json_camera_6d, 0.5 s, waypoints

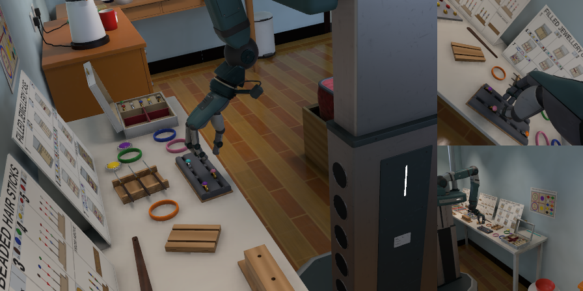R -22 14 1106, 14 87 47, -93 28 -25, 15, tips 15 32 124, 24 62 125, 6 62 126. Base. Camera 615, -14 -87 -47
{"arm": {"position": [-0.022, 0.014, 1.106], "rotation": [0.350, 0.401, -0.847, -0.927, 0.281, -0.251], "gripper": 0.015, "thumb": [0.015, 0.032, 0.124], "index": [0.024, 0.062, 0.125], "middle": [0.006, 0.062, 0.126]}, "base": [0.000, 0.000, 0.000]}

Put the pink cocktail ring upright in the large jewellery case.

{"arm": {"position": [-0.020, 0.021, 1.112], "rotation": [0.349, 0.402, -0.846, -0.927, 0.280, -0.249], "gripper": 0.015, "thumb": [0.015, 0.032, 0.124], "index": [0.024, 0.062, 0.126], "middle": [0.006, 0.062, 0.125]}, "base": [-0.006, 0.000, -0.001]}
